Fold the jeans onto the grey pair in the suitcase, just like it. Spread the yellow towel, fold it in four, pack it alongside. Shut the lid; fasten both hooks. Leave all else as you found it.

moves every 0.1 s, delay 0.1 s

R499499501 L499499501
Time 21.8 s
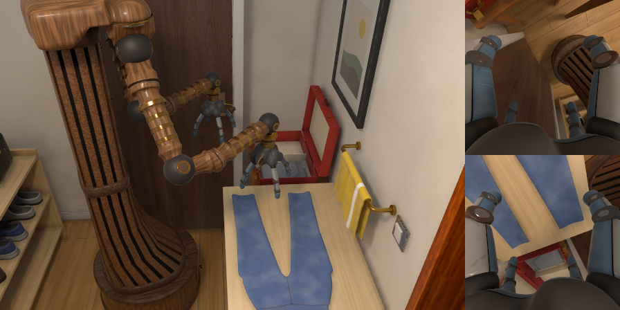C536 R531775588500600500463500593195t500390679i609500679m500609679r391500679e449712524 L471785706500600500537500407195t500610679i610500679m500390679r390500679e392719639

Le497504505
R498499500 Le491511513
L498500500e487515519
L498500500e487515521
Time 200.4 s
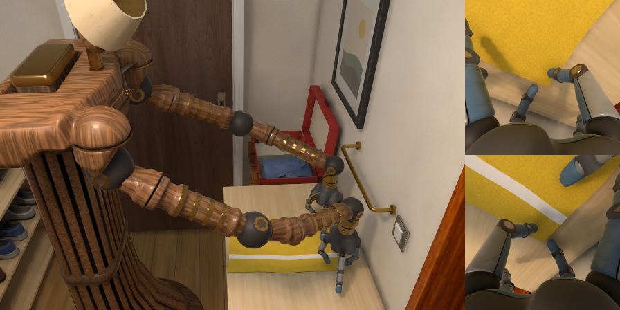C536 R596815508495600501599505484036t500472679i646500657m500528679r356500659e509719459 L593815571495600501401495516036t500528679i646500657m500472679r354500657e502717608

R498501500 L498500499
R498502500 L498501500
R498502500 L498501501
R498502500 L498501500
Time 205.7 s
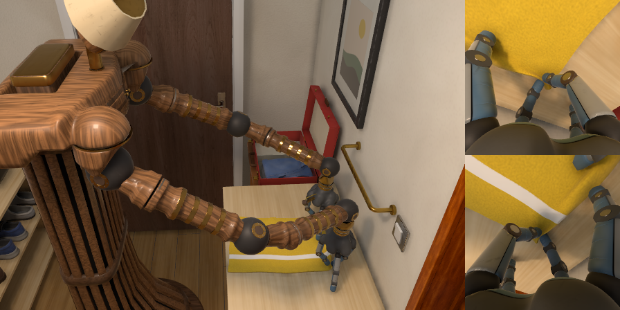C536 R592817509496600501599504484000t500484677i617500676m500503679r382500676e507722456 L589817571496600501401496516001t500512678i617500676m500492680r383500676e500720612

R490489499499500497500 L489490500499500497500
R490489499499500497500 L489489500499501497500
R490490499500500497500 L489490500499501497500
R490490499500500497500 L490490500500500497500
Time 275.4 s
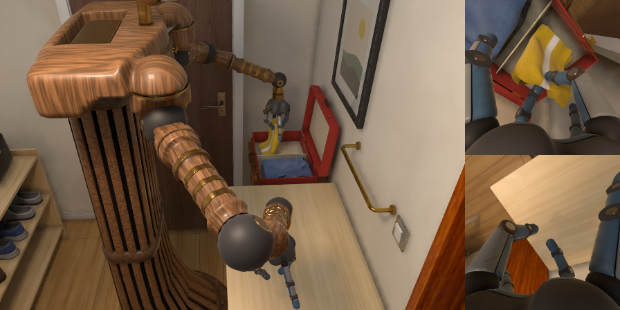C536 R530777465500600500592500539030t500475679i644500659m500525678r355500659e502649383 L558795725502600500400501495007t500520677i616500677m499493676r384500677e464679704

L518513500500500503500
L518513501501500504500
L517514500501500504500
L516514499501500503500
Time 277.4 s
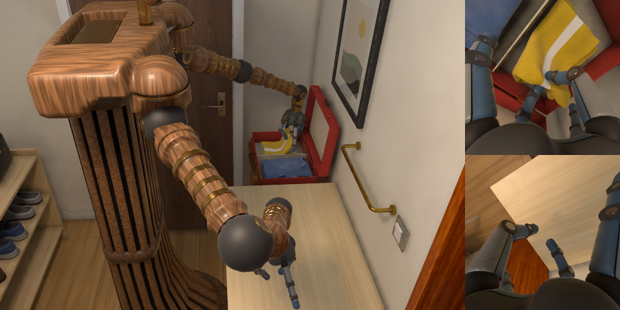C536 R530777465500600500592500539030t500475679i644500659m500525678r355500659e501649383 L576812726489599499401489495007t500520677i616500677m499494675r384500677e504691679

L503499498t500513502i522500487m501474504r478500487
L503499498t500515503i519500487m501472505r482500488
L502499498i513500490m501477504r487500490
L501498499t500504501i508500493m500491501
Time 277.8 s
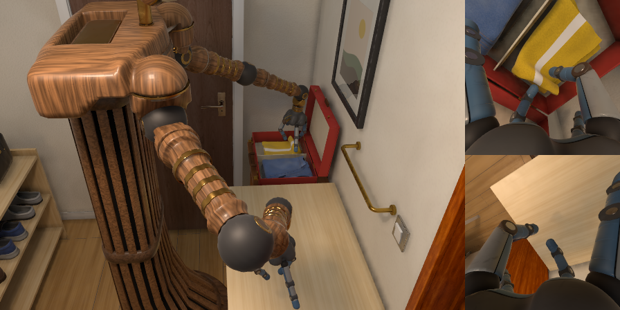C536 R530777465500600500592500539030t500475679i644500659m500525678r355500659e502649383 L578813725489599499401489495044t500534679i640500663m500469678r360500663e509691675

Lm500498500r496500496
Lt500499500m500501500
hold
Li503500497m500501500r496500496
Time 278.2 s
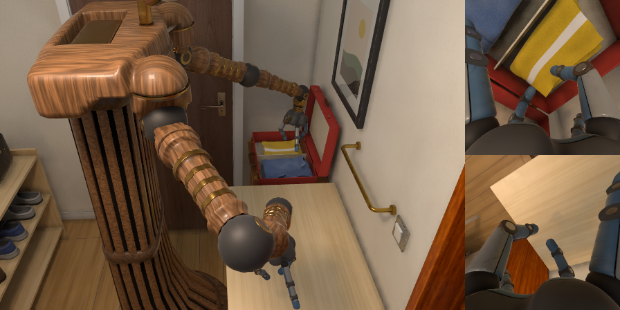C536 R530777465500600500592500539030t500475679i644500659m500525678r355500659e502649383 L578813726489599499401489495051t500535679i642500662m500464679r357500661e512692671

Li503500497
Li503500497r495500496
Li503500497r495500496
Li503500497r497500497
Li503500497
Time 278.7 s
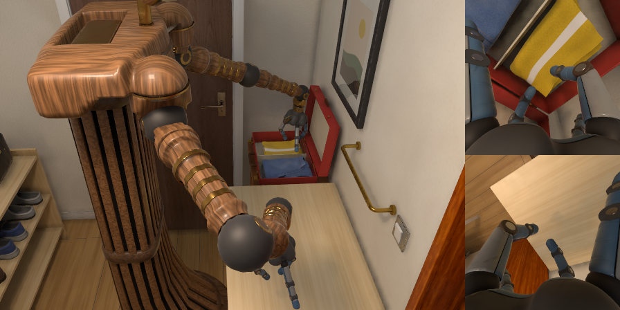C536 R530777465500600500592500539030t500475679i644500659m500525678r355500659e501649383 L578813726489599499401489495050t500535679i639500663m500465679r354500658e512692671

Li503500497
Li505500496r497500497
hold
Li505500496
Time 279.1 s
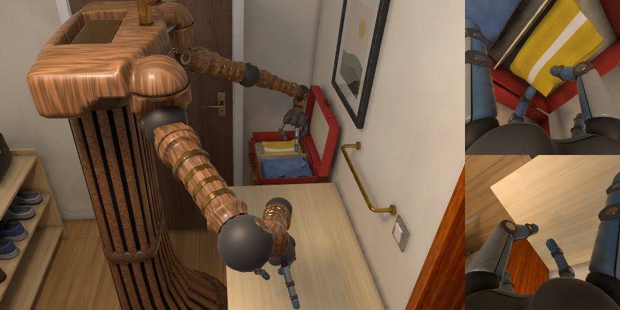C536 R530777465500600500592500539030t500475679i644500659m500525678r355500659e501649383 L578813726489599499401489495050t500535679i637500665m500465679r356500660e512692671

Li505500496
Li504500496
hold
Li504500496
Le496504500
Le496505499
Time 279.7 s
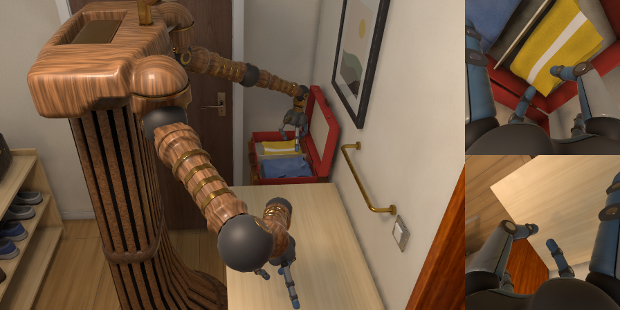C536 R530777465500600500592500539030t500475679i644500659m500525678r355500659e501649383 L578813726489599499401489495050t500535679i642500661m500465679r356500660e512692671

Le500503496
Le503502494
Le503503493
Le503502494
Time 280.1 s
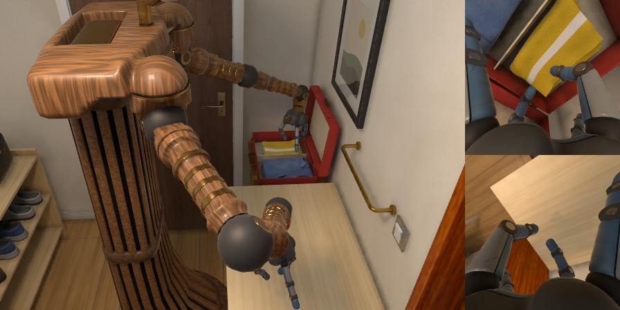C536 R530777465500600500592500539030t500475679i644500659m500525678r355500659e501649383 L578813726489599499401489495050t500535679i643500661m500465679r356500660e510694672

Le503502494
Le503502494
Le504501493
Le504501493
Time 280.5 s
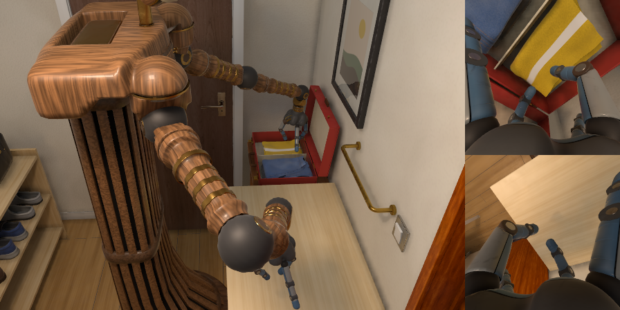C536 R530777465500600500592500539030t500475679i644500659m500525678r355500659e501649383 L578813726489599499401489495050t500535679i643500661m500465679r356500660e510695671

Le504500494
Lt500501500m500499500e503501495
L497493498500500499500t500506500m500494500e489508503
L494488497t500512500m500488500e473514511
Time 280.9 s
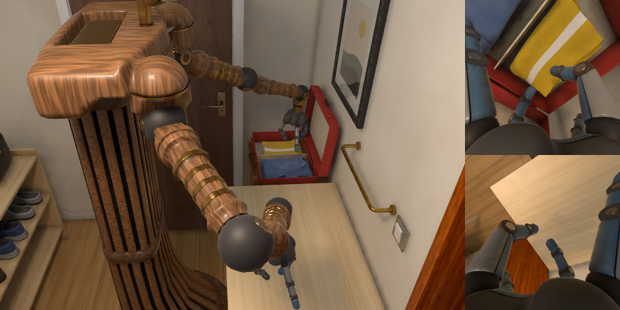C536 R530777465500600500592500539030t500475679i644500659m500525678r355500659e501649383 L578812726489599499401489495050t500535679i643500661m500465679r356500660e510697670

L490482499499498498500t500514500m500486500e469514514
L488476498497497497500
L487470497497497496500m500494500
L487468496496496495500
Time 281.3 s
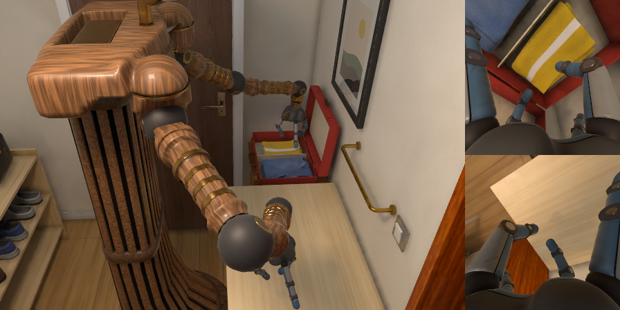C536 R530777465500600500592500539030t500475679i644500659m500525678r355500659e501649383 L576805725493600497401492493078t500549679i643500661m500452679r356500660e494704676

L487467495494494495500
L489470495493493493500i505500496
L491476494492492492500
L491479494492492492500i503500497
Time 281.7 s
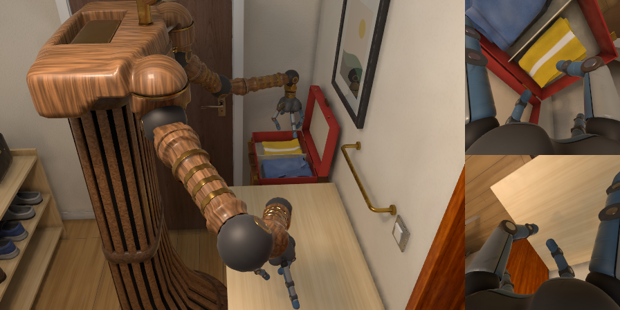C536 R530777465500600500592500539030t500475679i644500659m500525678r355500659e502649383 L571791723502600491401501485082t500551679i644500660m500449679r356500660e478711680

L492480493492492492500e479509500
L492482493492491491500e480510498
L493483493492491491500
L494485492492492491500
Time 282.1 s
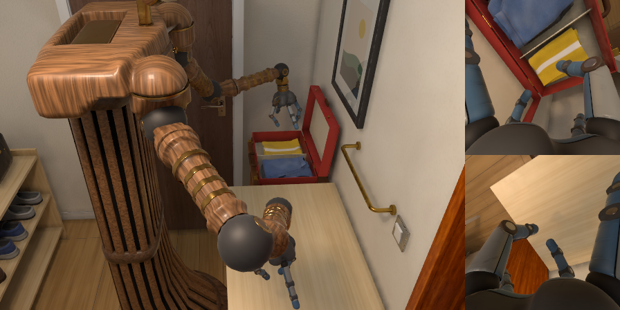C536 R530777465500600500592500539030t500475679i644500659m500525678r355500659e502649383 L568783721517597482405511471082t500551679i646500657m500449679r356500660e467716679

L494485492492492491500
L495485492492492491500
L495486492492492491500
L496486492492492491500
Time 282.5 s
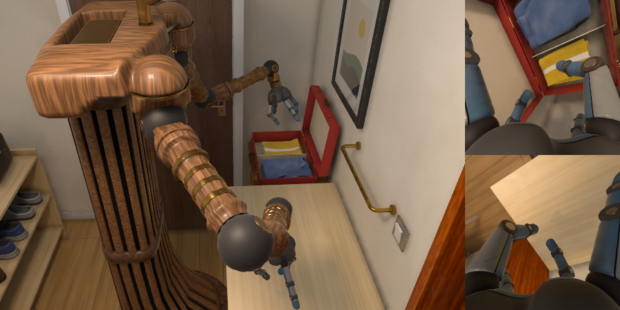C536 R530777465500600500592500539030t500475679i644500659m500525678r355500659e502649383 L567776717533591474412520457082t500551679i646500657m500449679r356500660e460723674

L498485493492492491500
L499486493493492491500
L499486493493492491500
L500486492492492491500
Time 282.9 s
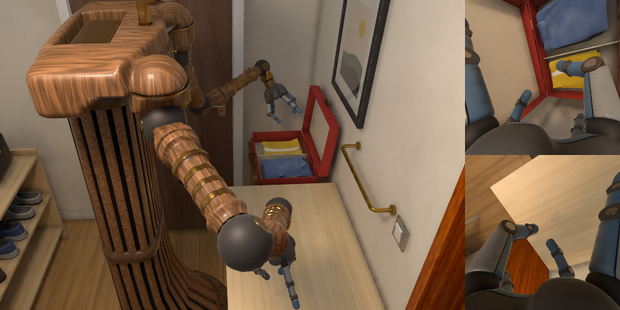C536 R530777465500600500592500539030t500475679i644500659m500525678r355500659e502649383 L567769714548582470421526444082t500551679i646500657m500449679r356500660e455729668

L501487492492492491500
L501487492493491491500
L502487492493491491500
L503487492493492491500
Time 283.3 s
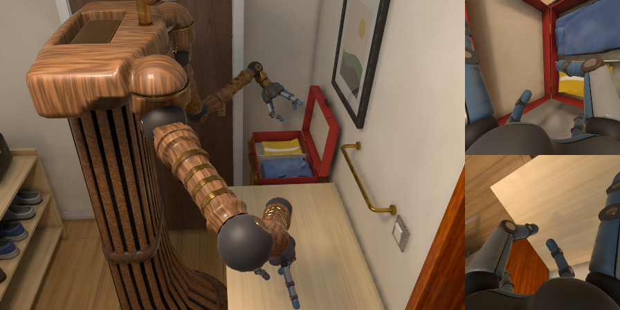C536 R530777465500600500592500539030t500475679i644500659m500525678r355500659e502649383 L568763711563571468433528431082t500551679i647500657m500449679r356500660e452734660

L503488492493492491500
L503488492493492490500
L504488492493492490500
L504489492493492491500
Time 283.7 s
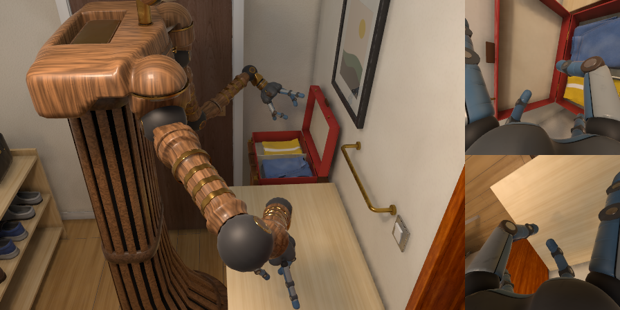C536 R530777465500600500592500539030t500475679i644500659m500525678r355500659e502649383 L570758708576558470447528420082t500551679i646500657m500449679r356500660e451739651

L504490492493491491500
L505489492493491490500
L506490492493492491500
L507491493493492491500
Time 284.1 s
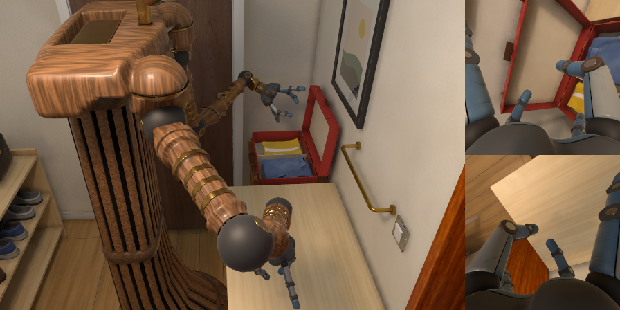C536 R530777465500600500592500539030t500475679i644500659m500525678r355500659e502649383 L573752704586544475462525411082t500551679i646500657m500449679r356500660e450743641

L508491493493491490500
L510491493493491490500
L511492494493491491500
L514492494493491491500
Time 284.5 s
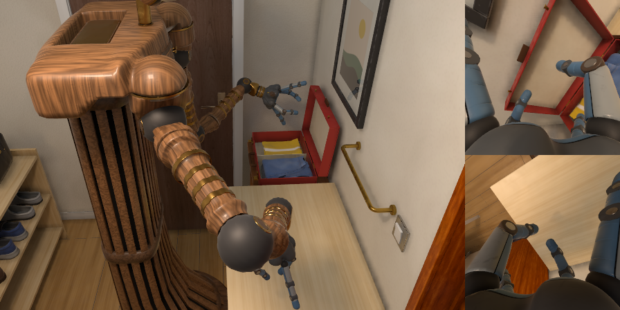C536 R530777465500600500592500539030t500475679i644500659m500525678r355500659e502649383 L577748701594530483477519405082t500551679i647500657m500449679r356500660e450747632

L517492493493491491500
L519493493493492490500
L520493494493492490500
L519494495494491491500
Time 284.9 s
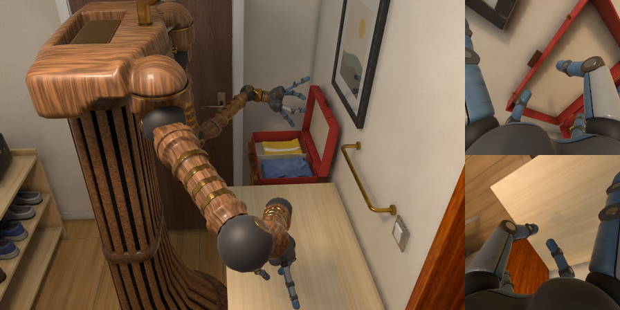C536 R530777465500600500592500539030t500475679i644500659m500525678r355500659e502649383 L585744699599516493491510401082t500551679i647500657m500449679r356500660e450748625

L517495495494492492500
L513496496496494494500
L509497497497496496500
L504499499498497498500
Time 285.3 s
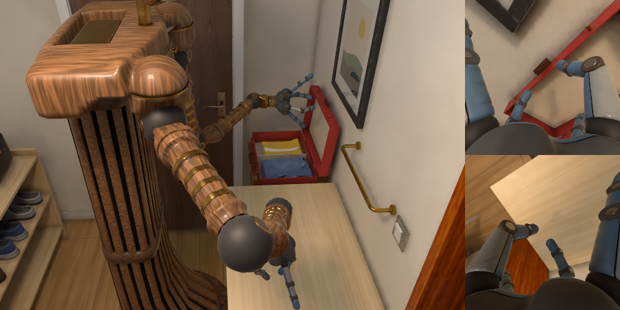C536 R530777465500600500592500539030t500475679i644500659m500525678r355500659e502649383 L594741697600504503503502400082t500551679i647500657m500449679r356500660e451749621

hold
hold
hold
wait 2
L500500501
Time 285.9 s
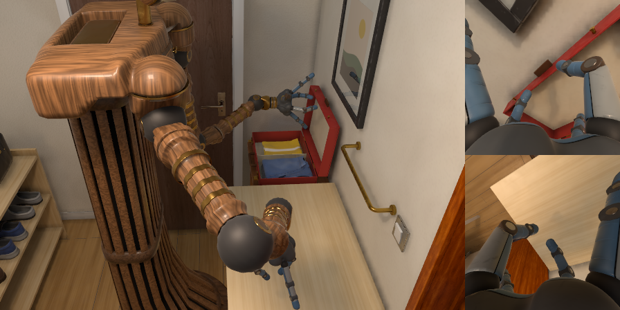C536 R530777465500600500592500539030t500475679i644500659m500525678r355500659e502649383 L595741697600503505505500400082t500551679i647500657m500449679r356500660e451749620

L500500502
hold
L498499501500500499500
hold
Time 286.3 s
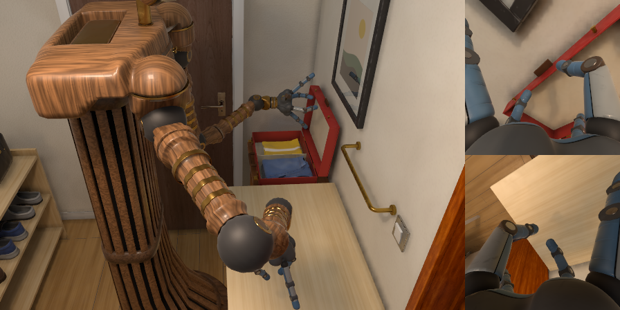C536 R530777465500600500592500539030t500475679i644500659m500525678r355500659e502649383 L595742697600503505505500400082t500551679i647500657m500449679r356500660e452749620

L499499500
L503499500
L507499501500500501500
L511499501
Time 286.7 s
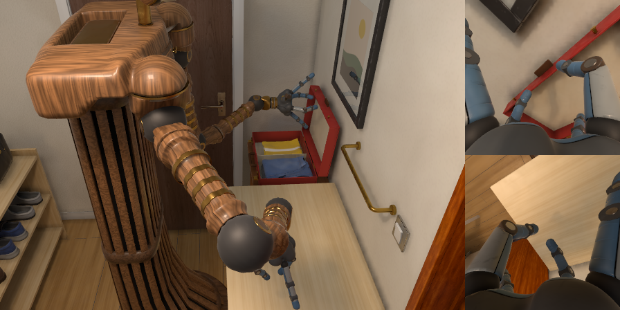C536 R530777465500600500592500539030t500475679i644500659m500525678r355500659e502649383 L596741697600502505505500400082t500551679i647500657m500449679r356500660e452749621

L515499501500500501500e504496517
L518500501500501502500e505495519
L518499502e508495518
L518499501500500501500e509495516
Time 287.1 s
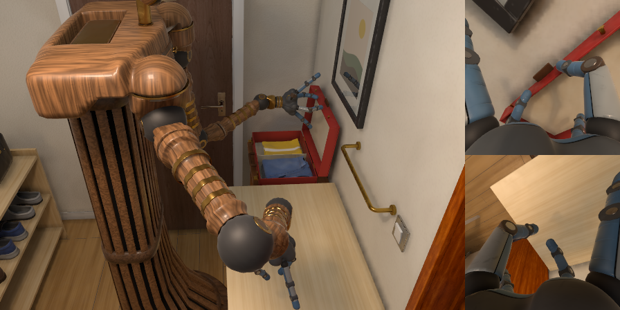C536 R530777465500600500592500539030t500475679i644500659m500525678r355500659e502649383 L603741698600504505504500400082t500551679i647500657m500449679r356500660e454747627

L517499501500500502500e508495516
L513499501
L508499501
L503499500
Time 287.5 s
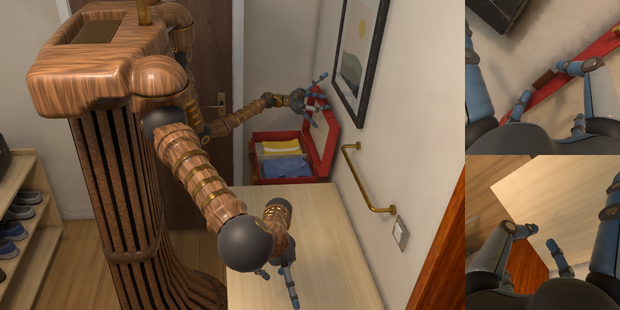C536 R530777465500600500592500539030t500475679i644500659m500525678r355500659e502649383 L611741698600506504504500400082t500551679i647500657m500449679r356500660e457745633

hold
hold
Lt500493503m500505502
hold
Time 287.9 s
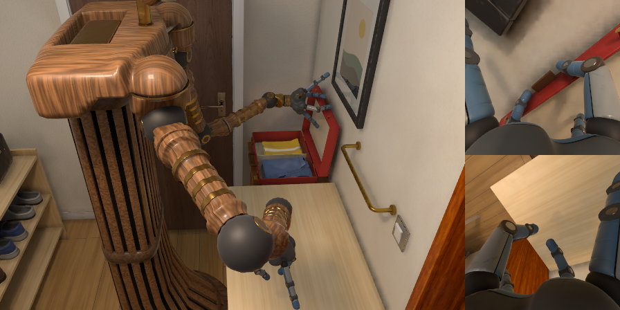C536 R530777465500600500592500539030t500475679i644500659m500525678r355500659e502649383 L612741698600506504504500400081t500551679i647500657m500449679r356500660e457745634

Lt500493502m500505501
Lt500492502m500506501
Lt500492502m500506501
Lt500492502m500506501
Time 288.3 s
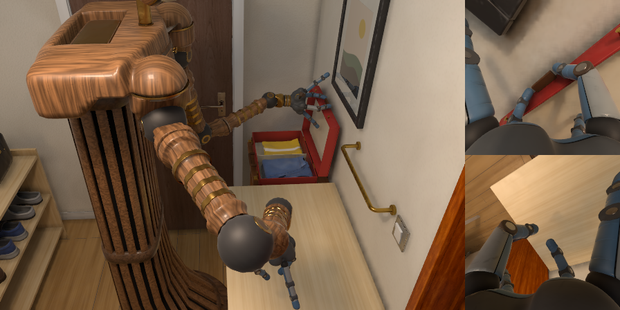C536 R530777465500600500592500539030t500475679i644500659m500525678r355500659e502649383 L612741698600506504504500400065t500540683i647500657m500456681r356500660e457745634

Lt500492501m500506501
Lt500492501m500506501
Lt500491500m500506501
Lt500491500
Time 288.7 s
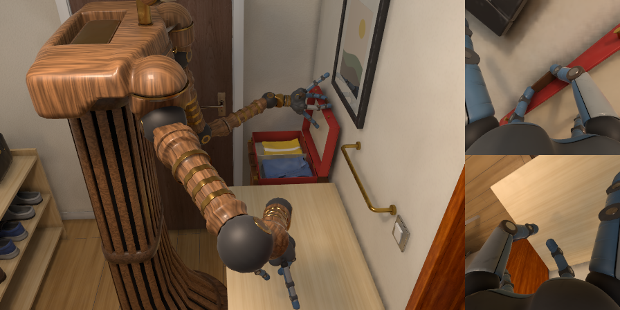C536 R530777465500600500592500539030t500475679i644500659m500525678r355500659e502649383 L611741698600506504504500400056t500535686i647500657m500460683r356500660e457745634

Lt500487498m500506501
Lt500482495
Lt500484495m500505500r498500498
Lt500496499m500503499r499500499
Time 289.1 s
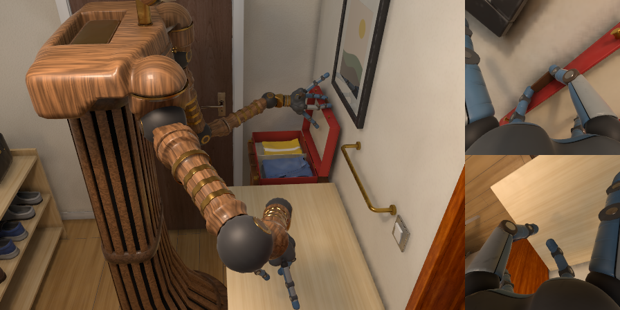C536 R530777465500600500592500539030t500475679i644500659m500525678r355500659e502649383 L611741697600506504504500400055t500532688i647500657m500458686r356500659e457745633

Lt500504500m500502498r499500500
Lt500504500m500501498r499500499
Lt500504499m500499498
Lt500503499m500498499
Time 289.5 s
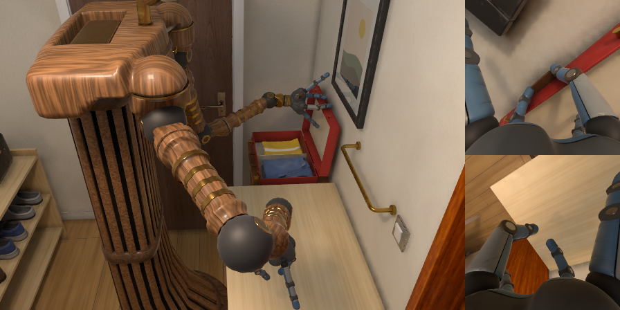C536 R530777465500600500592500539030t500475679i644500659m500525678r355500659e502649383 L612741698600506504504500400058t500537688i647500657m500458685r356500660e457745634

Lt500503498m500497499
Lt500504494m500498497r499500499
Lt500507496m500496496
Lt500505495m500493497r498500499
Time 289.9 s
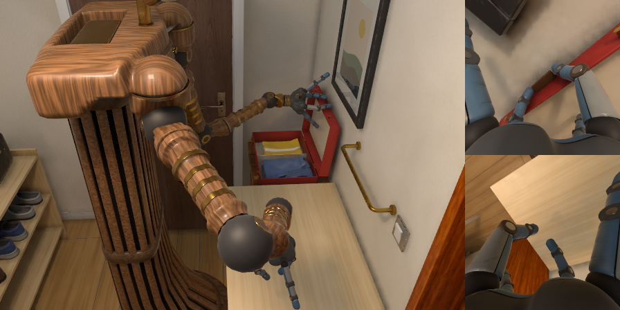C536 R530777465500600500592500539030t500475679i644500659m500525678r355500659e502649383 L612741698600506504504500400064t500540683i647500657m500456682r356500659e457745634

Lt500505497m500492498
Lt500501497m500496499
Lm500501499
Lm500504499
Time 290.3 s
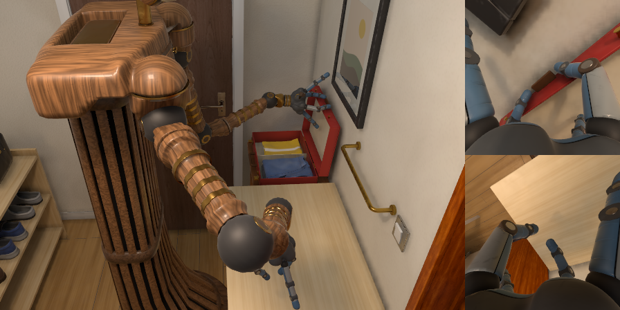C536 R530777465500600500592500539030t500475679i644500659m500525678r355500659e502649383 L612741698600506504504500400076t500546679i647500657m500449679r355500658e457745634

Lm500505500r499500499
Lm500504500
hold
Lr498500498
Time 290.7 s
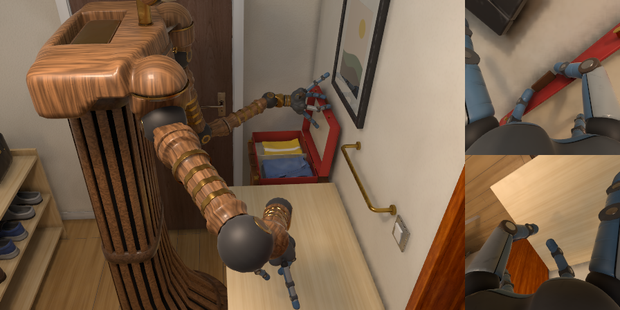C536 R530777465500600500592500539030t500475679i644500659m500525678r355500659e502649383 L612741698600506504504500400071t500545679i647500657m500455679r356500659e457745634

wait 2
Lt500495500m500506500r498500498
Lt500490500m500510500
Lt500494498i498500502m500508497r499500499
Lt500499500i499500501m500501500r498500498
Lt500498500m500504499
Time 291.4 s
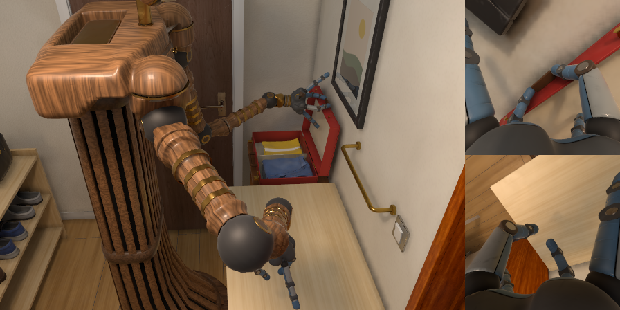C536 R530777465500600500592500539030t500475679i644500659m500525678r355500659e502649383 L612741698600506504504500400057t500538679i646500657m500461679r357500660e457745634

Lt500489497i496500504m500517495r500500499
Lt500481492i492500506m500528487r503500503
Lt500479490i492500506m500533484r506500505
Lt500481491i492500506m500530485r507500505
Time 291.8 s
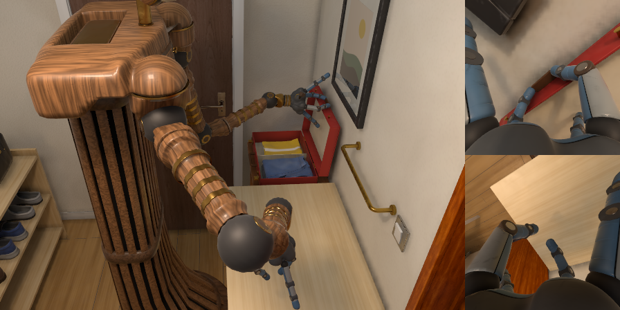C536 R530777465500600500592500539030t500475679i644500659m500525678r355500659e502649383 L612741698600506504504500400054t500536678i642500661m500462679r360500663e457745634

Li492500506r508500506
Li492500505m500529486r506500504
Lt500482492i492500505r506500504
Li492500505m500528487
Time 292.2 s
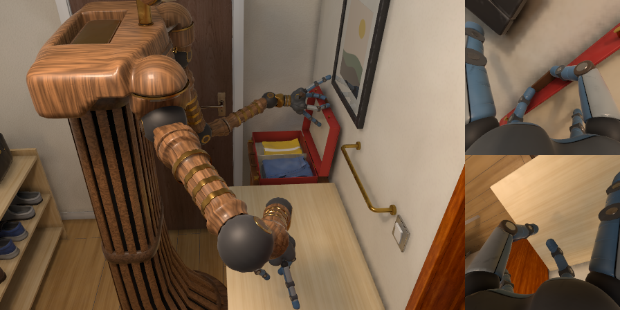C536 R530777465500600500592500539030t500475679i644500659m500525678r355500659e502649383 L612741698600506504504500400053t500535678i631500669m500462679r368500669e457745634

Lt500483492i492500505r505500503
Li491500505
L496499500
L492498499i496500502r503500501
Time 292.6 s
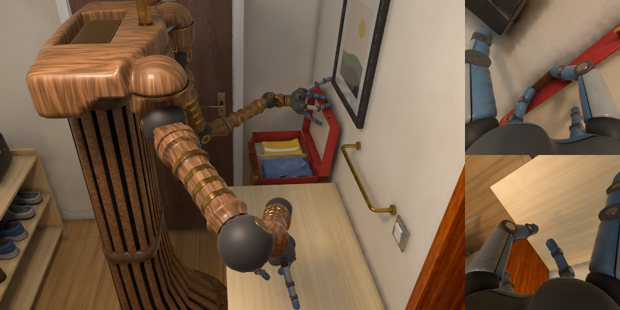C536 R530777465500600500592500539030t500475679i644500659m500525678r355500659e502649383 L612741698600506504504500400053t500535678i622500674m500462679r374500673e457745634

L486497499i497500501r503500501
L480496499499499501500i497500501r503500502
L476497499r505500502
L475497499
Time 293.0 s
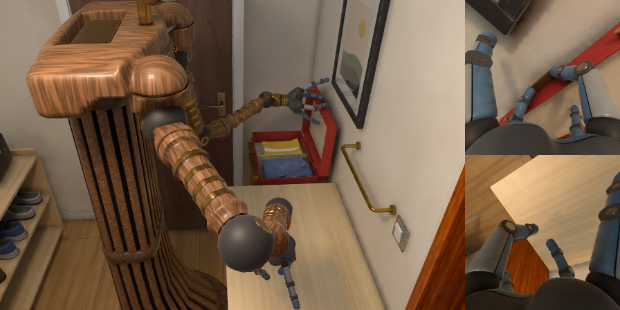C536 R530777465500600500592500539030t500475679i644500659m500525678r355500659e502649383 L607741698600507505505500400053t500535678i616500677m500462679r377500674e455747630

L476498499500500501500r502500501
L477499499r503500501
L477499499500500502500
L477500499500500502500
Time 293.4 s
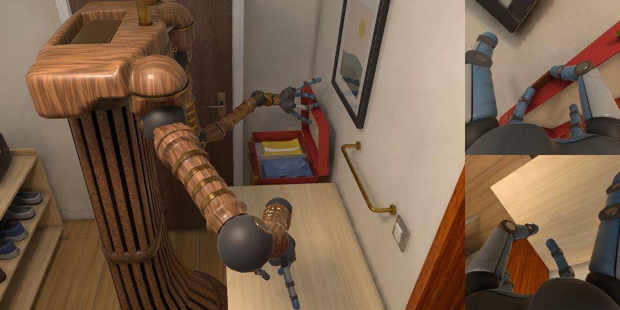C536 R530777465500600500592500539030t500475679i644500659m500525678r355500659e502649383 L596740697600509505505500400053t500535678i616500677m500462679r381500676e452749622

L477501499500500502500
L476501499
L476502499500500502500
L477503500500500502500
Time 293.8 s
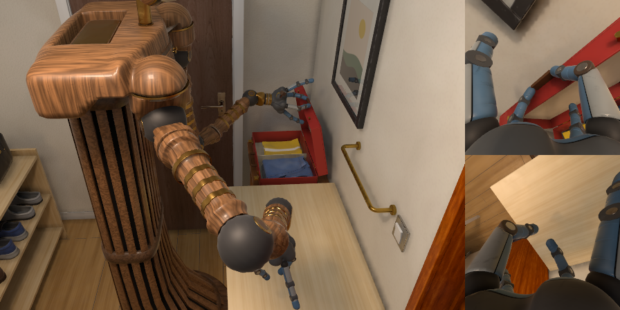C536 R530777465500600500592500539030t500475679i644500659m500525678r355500659e502649383 L586741697599512505505500400053t500535678i616500677m500462679r385500677e449750615

L477504500500500502500
L478505498500501502500t500512507i530500481m500485508r470500481
L478506499499501502500
L483505500
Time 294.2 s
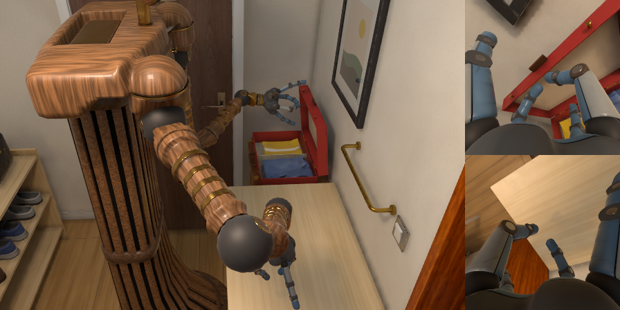C536 R530777465500600500592500539030t500475679i644500659m500525678r355500659e502649383 L576743696599515505505500400018t500522673i623500674m500485669r378500674e448751609

L491502501500500501500t500503501r492500493
Lt500500499i502500498
hold
Li501500499
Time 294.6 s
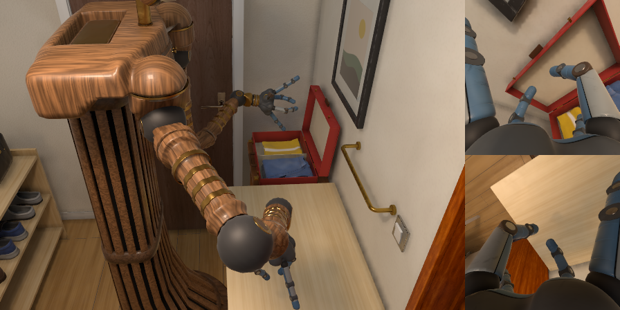C536 R530777465500600500592500539030t500475679i644500659m500525678r355500659e502649383 L572744696599516505505500400048t500533679i645500658m500466679r355500658e447751607

Lt500501501i503500497
hold
L500499501t500505501i503500497m500496500
L505498501500500499500t500510500i503500497m500490500
L512496501500500498500t500512500m500487500
